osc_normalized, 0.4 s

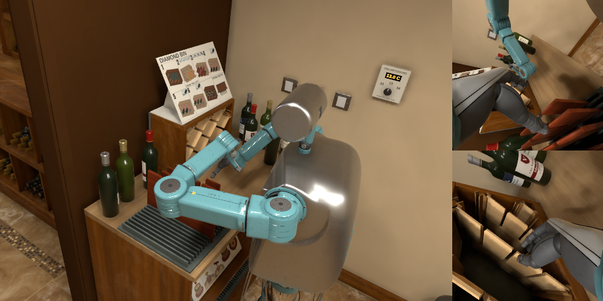R 529 -458 167, 96 -23 17, -6 -74 -67, 18, tips 15 30 125, 21 63 126, 4 63 125. L 352 -114 281, 38 -4 -92, 11 99 0, 96, tips 16 9 124, 21 -100 126, 4 -103 126. Base. Camera -20 944 1053, 27 -81 -52, -92 -37 10

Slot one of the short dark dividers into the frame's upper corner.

[0.000, 0.000, 0.000, 0.000, 0.000, 0.000, 0.62, 0.000, 0.000, 0.000, 0.000, 0.000, 0.000, 0.000, 0.000, 0.000, -0.053, -0.014, -0.006, 0.031, -0.044, -0.072, -1.00, 0.000, 0.000, 0.000, 0.000, 0.000, 0.000, 0.000, 0.000, 0.000, 0.000, 0.000, 0.000]
